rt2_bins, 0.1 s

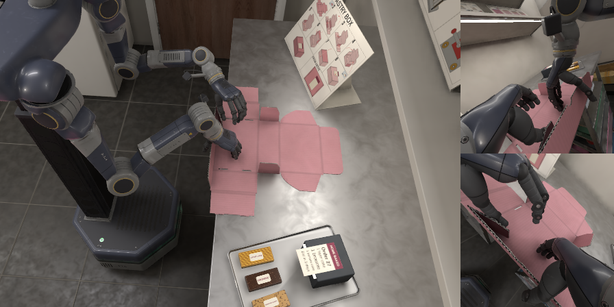R 467 -54 31, -27 1 -96, 93 25 -26, 85, tips 15 -3 124, 21 96 125, 4 97 125, -12 97 122, -28 97 106. L 496 48 77, 20 -51 -84, -66 56 -50, 50, tips 14 -14 125, 21 -80 126, 4 -79 125, -13 -80 122, -28 -82 109. Base. Camera 530 -801 1130, -2 56 -83, 100 6 2

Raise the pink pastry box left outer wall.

0 128 128 128 128 128 128 33 128 128 128 128 128 128 128 128 128 128 128 128 128 128 128 130 129 128 128 128 128 123 128 128 128 128 128 128 128 128 128 128 128 128 128 128 128 128 128 128
